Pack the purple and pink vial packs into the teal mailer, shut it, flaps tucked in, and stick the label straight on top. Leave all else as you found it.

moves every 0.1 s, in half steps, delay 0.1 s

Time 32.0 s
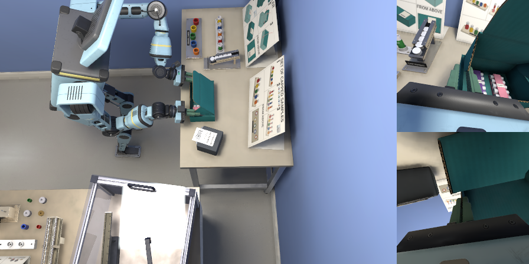C569 R488947447596526503496503600003e365963437 L484946498592539498497502400018e437880562

L471462529482478514500e499476528
L495458538474466518500
L497458536472464521500
L495450530472464521500
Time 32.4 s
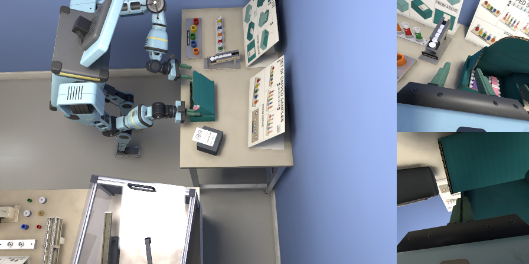C569 R489947447596526503496503600003e365963437 L477938504587549508515489402058e437875567

L490448522472466521500
L488444514472466521500e494476518
L486440508472464521500
L484438502472464521500
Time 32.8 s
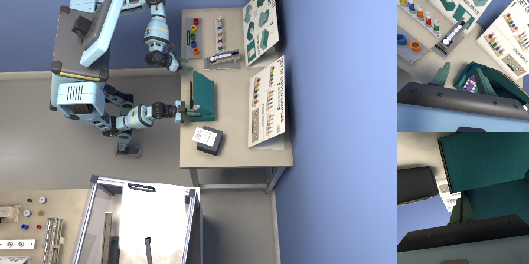C569 R488947447596526503496503600003e365963437 L475924509573566518546472416058e435870574

L484440500474464522500
L488442492474466520500
L494446478472466521500
L503452462472464521500e503484462
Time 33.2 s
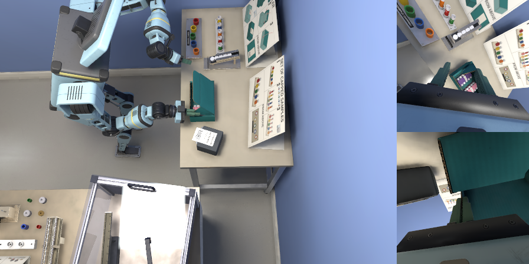C569 R488947447596526503496503600003e365963437 L472912507556580520570466437058e435868573

L513458444472466521500e501470448
L521466432472466521500e501472432
L527472422472466519500e501488422
L535488419472466519500e500504414
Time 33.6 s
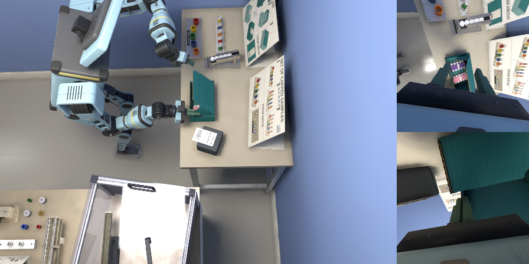C569 R488947447596526503496503600003e365962437 L476904495540591515587468462058e435863563

L543502419472466521500
L549518429474468518500
L549528441478474514500
L547534451482478510500
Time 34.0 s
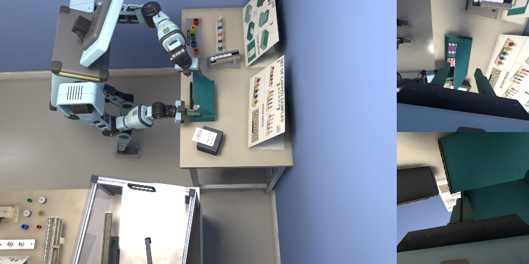C569 R489947447596526503496503600003e365963437 L486907477521598504598479493058e434866539

L531524469488486504500
L512510490496496500500
hold
L502500502
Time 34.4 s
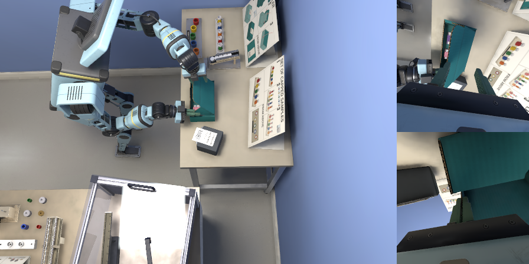C569 R489947447596526503496503600003e365963437 L490910473518598500598482500058e432868533

hold
hold
L512538502
L520572504
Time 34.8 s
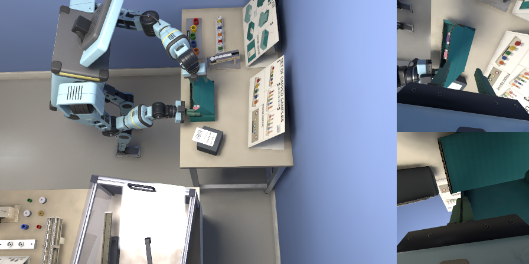C569 R488947447596526503496503600003e365963437 L490910473519598500598481500058e432868533

L502564502
L476536500
L468532501
L472540501
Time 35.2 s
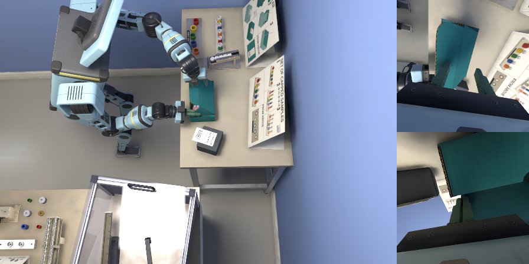C569 R488948447596526503496503600003e364963437 L489921474519598500598481500057e434874535

L484548500
L494552500
L504550500
L512544500500500500493
